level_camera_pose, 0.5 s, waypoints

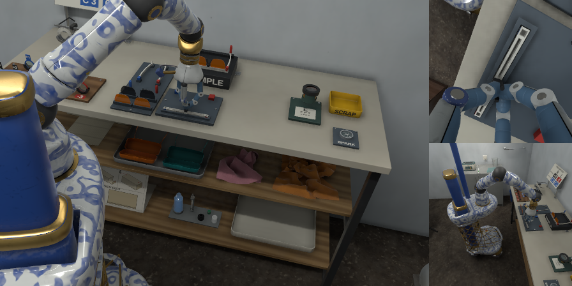R -34 754 1107, -1 99 -11, 28 11 96, 0, tips 0 -6 144, 2 3 142, -5 8 144. Base. Camera 798, 5 63 77, 100 -7 0
R491689527499599489528511596000t500500500i500500500m500500500 B500500500

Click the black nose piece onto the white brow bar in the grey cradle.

R492687527498599489527511596006t500514493i488491491m516486488
